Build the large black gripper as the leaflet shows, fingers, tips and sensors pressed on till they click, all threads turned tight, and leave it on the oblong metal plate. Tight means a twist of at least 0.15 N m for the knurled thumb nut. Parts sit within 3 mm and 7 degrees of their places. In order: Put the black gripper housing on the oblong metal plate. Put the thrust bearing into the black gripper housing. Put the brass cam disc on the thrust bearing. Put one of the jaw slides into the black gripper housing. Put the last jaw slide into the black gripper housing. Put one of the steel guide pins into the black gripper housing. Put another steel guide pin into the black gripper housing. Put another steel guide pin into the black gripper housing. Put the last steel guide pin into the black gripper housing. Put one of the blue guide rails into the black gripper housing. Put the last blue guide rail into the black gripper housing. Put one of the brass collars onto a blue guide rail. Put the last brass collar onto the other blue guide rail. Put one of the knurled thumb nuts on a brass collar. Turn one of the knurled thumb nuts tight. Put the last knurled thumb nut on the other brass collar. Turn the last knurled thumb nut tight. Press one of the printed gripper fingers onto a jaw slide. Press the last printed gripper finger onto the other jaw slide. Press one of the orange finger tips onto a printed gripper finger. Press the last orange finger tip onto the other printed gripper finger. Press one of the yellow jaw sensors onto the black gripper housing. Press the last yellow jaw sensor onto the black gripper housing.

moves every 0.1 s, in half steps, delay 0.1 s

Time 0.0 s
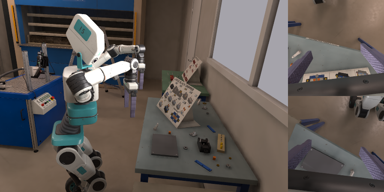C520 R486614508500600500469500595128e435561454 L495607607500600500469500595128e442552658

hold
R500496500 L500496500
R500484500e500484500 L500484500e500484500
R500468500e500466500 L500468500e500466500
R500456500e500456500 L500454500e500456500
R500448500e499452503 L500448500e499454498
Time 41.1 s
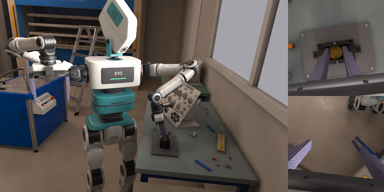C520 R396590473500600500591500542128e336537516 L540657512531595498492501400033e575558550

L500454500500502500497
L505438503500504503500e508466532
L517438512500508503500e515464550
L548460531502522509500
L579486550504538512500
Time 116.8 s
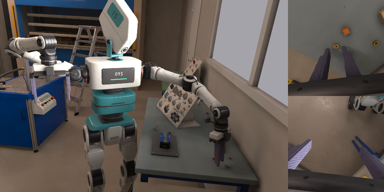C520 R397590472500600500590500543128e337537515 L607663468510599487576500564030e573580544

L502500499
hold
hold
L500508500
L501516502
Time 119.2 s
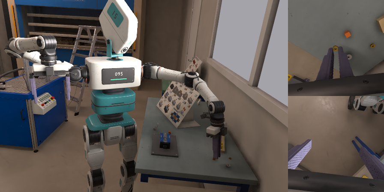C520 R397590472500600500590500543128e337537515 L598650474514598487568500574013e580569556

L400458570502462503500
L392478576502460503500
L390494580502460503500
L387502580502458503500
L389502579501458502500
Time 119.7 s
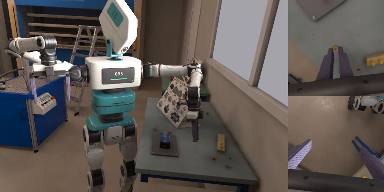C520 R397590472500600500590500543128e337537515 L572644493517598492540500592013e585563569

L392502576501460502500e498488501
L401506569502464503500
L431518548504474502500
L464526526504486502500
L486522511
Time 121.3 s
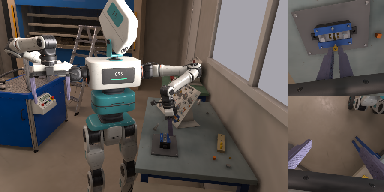C520 R397590472500600500590500543128e337537515 L548650511518598499509500600013e584564566

L500510500
L500510500
L500510500
L500510500
L500508500
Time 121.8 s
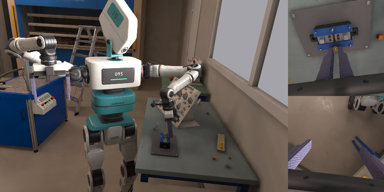C520 R397590472500600500590500543128e337537515 L548653511518598499509500600013e584565565

L500504500
hold
hold
L500502500500500500510
L500502500500500500507
hold
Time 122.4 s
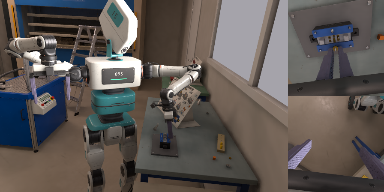C520 R397590472500600500590500543128e337537515 L548653511518598499509500600022e584566565

hold
hold
hold
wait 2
L500476500
L503452498500500500510
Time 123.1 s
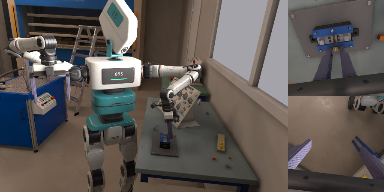C520 R397590472500600500590500543128e337537515 L548653511518598499509500600020e584565566

L519448495500502500500
L542458489499506498500
L578474476499514496500
L611492465501520494500e508498532
L628500462501522494500e507502528
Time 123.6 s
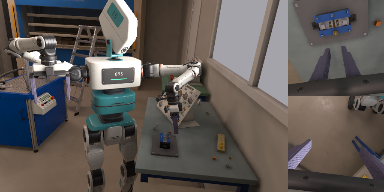C520 R397590472500600500590500543128e337537515 L561642507520598496517500599030e586562573

L631500459498524494500e506506523
L630500460497524493500e503504513
L630502460497522493500e501508502
L631512459497522493500
L631530459497524493500
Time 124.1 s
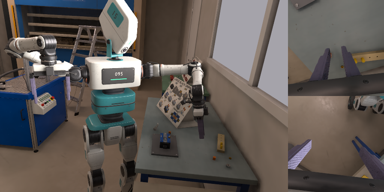C520 R397590472500600500590500543128e337537515 L596643495522597491538500593030e586565575

L630560458497524493500
L624582460497522493500
L602580467497518493500
L574558474495514494500
L539530484496508495500
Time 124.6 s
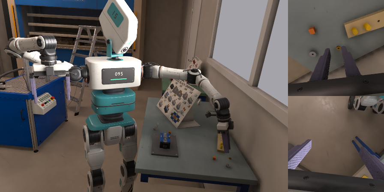C520 R397590472500600500590500543128e337537515 L628660486524596484555500583030e583576562

L511510494
hold
hold
L500510500
L500518500
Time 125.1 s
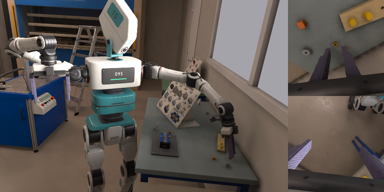C520 R397590472500600500590500543128e337537515 L631663485525595483557500582030e583578561

L499522498
L497520500
L498512501
hold
hold
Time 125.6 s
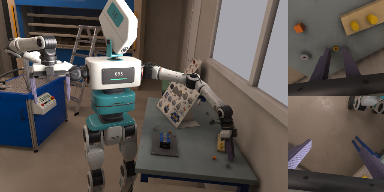C520 R397590472500600500590500543128e337537515 L631667485525595483557500582030e582579561

L500500500500500500470
hold
hold
hold
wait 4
L496478501
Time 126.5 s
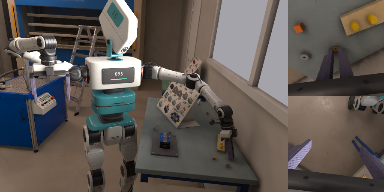C520 R397590472500600500590500543128e337537515 L631667485525595483557500582013e582579561

L487454503
L456428512
L422412521
L397420528e514450563
L383440532e508460552
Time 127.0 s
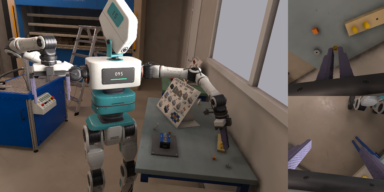C520 R397590472500600500590500543128e337537515 L615648489526595482557500582013e586568574

L377466535e505478542
L375490533e503490526
L375500533501500502500e501494514
L374502534e500494503
L374502534e497494487
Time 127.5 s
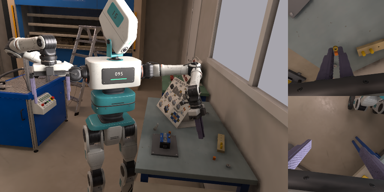C520 R397590472500600500590500543128e337537515 L578643499527595481557500582013e587564580

L374502534e494490474
L373504533e493488462
L375504533
L377502532
L384504531
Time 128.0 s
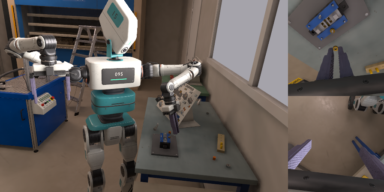C520 R397590472500600500590500543128e337537515 L548644507526595482557500582013e584562569

L415514522501502502500
L452526513
L481524505
L496514501
L500506500
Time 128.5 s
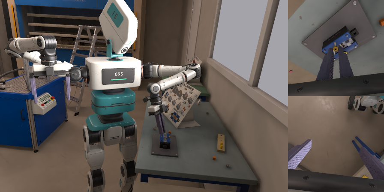C520 R397590472500600500590500543128e337537515 L535648511526595482558500582013e581563559

hold
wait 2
L500502500
L500506500
L500508500
L500510500
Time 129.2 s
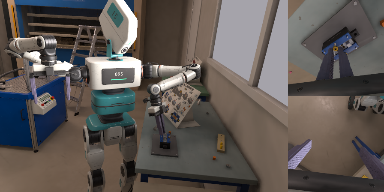C520 R397590472500600500590500543128e337537515 L536649511526595482558500582013e581564559

L500510500
L500510500
L499510498
L500510500
L500508500
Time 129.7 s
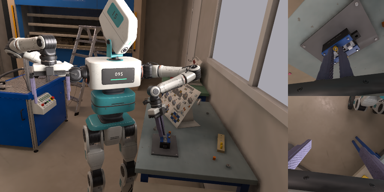C520 R397590472500600500590500543128e337537515 L535652511526595482558500582013e581566558

L500508500
L500506500
hold
hold
L500502500502500499510
L500502500502500499507
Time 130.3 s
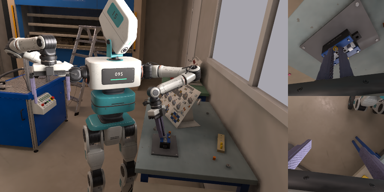C520 R397590472500600500590500543128e337537515 L535653511526595482558500582013e581566557

hold
hold
hold
hold
hold
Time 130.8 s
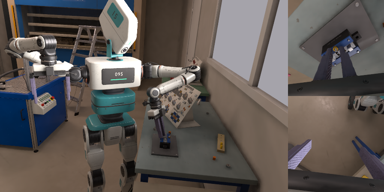C520 R397590472500600500590500543128e337537515 L535653511526595483558499582020e580566557

hold
L500478500
L503458500500498500518e504472512
L516458495501486504500e504474517
L532468485503470507500e505482519
L555484476506448511500
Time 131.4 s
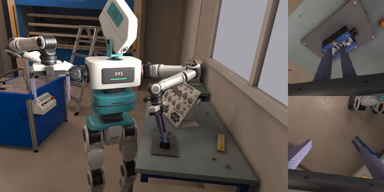C520 R397590472500600500590500543128e337537515 L538646510526596485551500586023e581562560

L573494467504430515500
L582500462504424517500
L582502462502422519500
L581502461497422518500
L582500458492422516500
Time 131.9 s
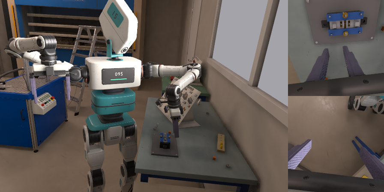C520 R397590472500600500590500543128e337537515 L558645500513599503486499599038e583565564

L582500455491422515500e501506502
L581500454491422515500e499506496
L582500452487424513500e500512497
L584502451485424510500e499510496
L585500450483422508500
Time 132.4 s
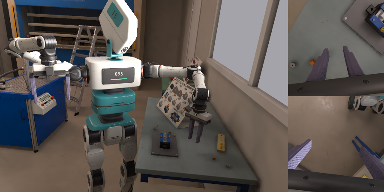C520 R397590472500600500590500543128e337537515 L583645486496600496418499557038e583568563

L587500451482422507500
L588506450480422503500
L590516449479422499500
L593544449481422495500
L589568452482426494500
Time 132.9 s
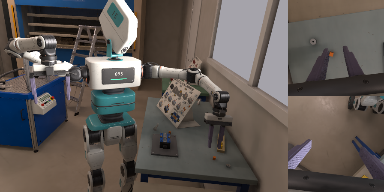C520 R397590472500600500590500543128e337537515 L605647474500598479400499493038e581573558

L574568461485440494500
L553550473489456493500
L527526486493478495500
L508508494496494495500
hold
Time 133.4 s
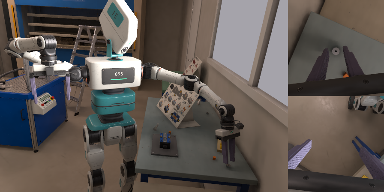C520 R397590472500600500590500543128e337537515 L619660466514595473412499453038e577580551

hold
L499512498500512500500
L498524501500520500500
L498530501500514500500
L500526500
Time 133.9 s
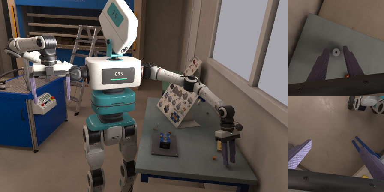C520 R397590472500600500590500543128e337537515 L619664467512595472408500461038e577582550

L500516500
hold
L500500500
L500500500502500499462
hold
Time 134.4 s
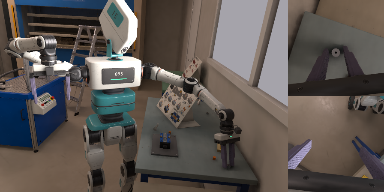C520 R397590472500600500590500543128e337537515 L619667467512595472408500461038e576584550

L500500500500500500500
hold
hold
hold
L493478503500498500500
L482456509500492500500
